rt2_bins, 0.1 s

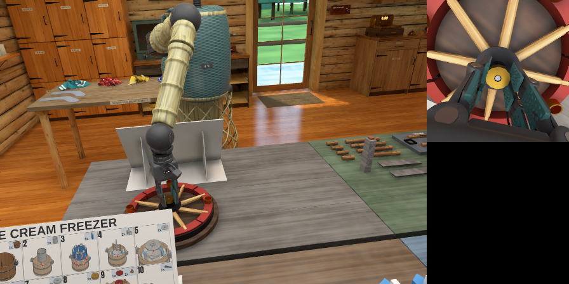R 891 -313 85, 0 0 -100, 18 -98 0, 31. Base. Camera 1771 -343 696, -88 20 -43, 24 97 -5

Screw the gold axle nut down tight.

0 128 128 128 128 128 126 210 128 128 128
